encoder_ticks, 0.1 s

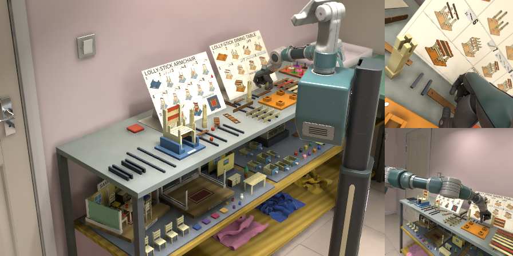R joints 68 86 -88 59 93 -38 -5, 438 -724 27, -11 -12 -99, 92 -39 -6, 16, tips 17 25 106, 17 69 107, 6 43 74, -10 40 66, -21 39 60. Torso joints 661. Base. Camera -211 1771 1037, 34 -83 -43, -92 -38 1
2822,3032,1045,2722,3102,1621,1992,16,17,25,106,17,69,107,6,43,74,-10,40,66,-21,39,60,661,0,0,2048

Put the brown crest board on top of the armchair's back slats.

2815,3034,1046,2719,3120,1644,1960,16,18,25,106,17,68,107,6,43,74,-10,40,66,-21,39,60,661,0,0,2048
